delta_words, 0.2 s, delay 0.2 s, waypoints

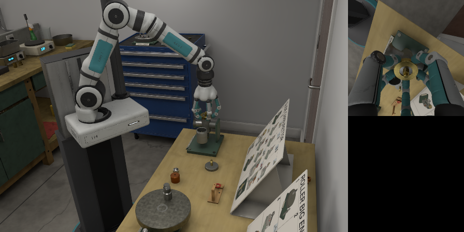R 99 689 1315, -1 100 0, 71 1 -70, 46, tips 0 -31 147, 30 -10 147, 18 26 147, -18 25 146, -30 -10 146. Base. Camera 831, -3 46 89, 100 7 0

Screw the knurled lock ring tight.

R up 1 cw 26 close 14t500511496i486506494m492486494r509489494l511504496 B500500500
